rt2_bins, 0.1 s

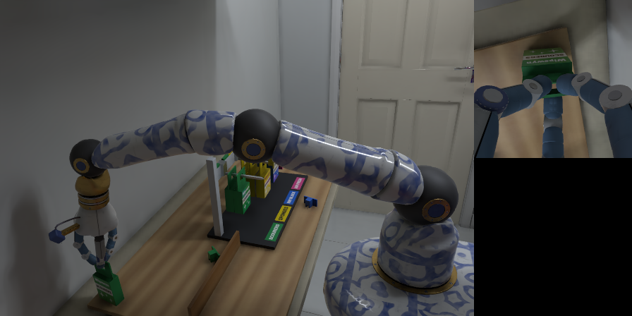R 701 203 132, 15 5 -99, 74 -67 8, 6, tips 0 -10 147, 11 6 147, -9 5 148. Base. Camera 124 694 673, 37 -83 -42, -92 -38 -7

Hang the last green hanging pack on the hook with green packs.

0 128 128 129 128 128 128 255 128 128 128 128 128 128 128 128 128 128 128 128
